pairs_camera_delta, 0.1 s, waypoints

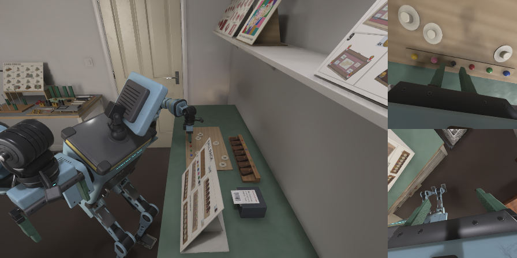R -316 205 459, 0 86 50, -47 45 -76, 110. L -28 66 1350, 0 85 52, 1 52 -85, 34. Base. Camera 793, 0 -86 -51

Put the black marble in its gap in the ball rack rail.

R: position x=+0 y=+0 z=+0 rotation rx=+0.1 ry=+0.0 rz=+0.0 | L: position x=+3 y=+5 z=+2 rotation rx=+0.0 ry=+0.0 rz=+0.4 | base forward=+0 left=-1 turn_left=+0.0
